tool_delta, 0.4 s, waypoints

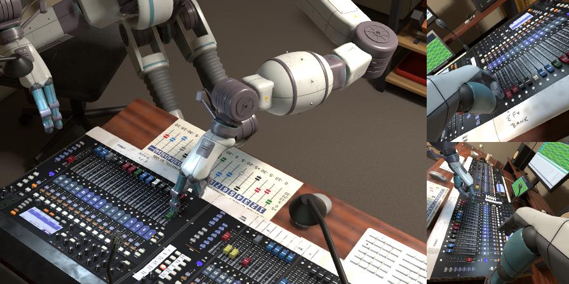R -425 1103 1252, 0 100 0, 49 0 -87, 119, tips 21 -14 152, 30 130 154, 6 130 155. L -58 1278 1129, 1 100 1, 60 -1 80, 0, tips 44 -96 117, 40 -135 150, 7 -50 80. Camera 1378, -2 70 71, 100 2 0

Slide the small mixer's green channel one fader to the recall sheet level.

R501500500t500500500i500500500 L504534492501500500500t500500500i500499500m500500500
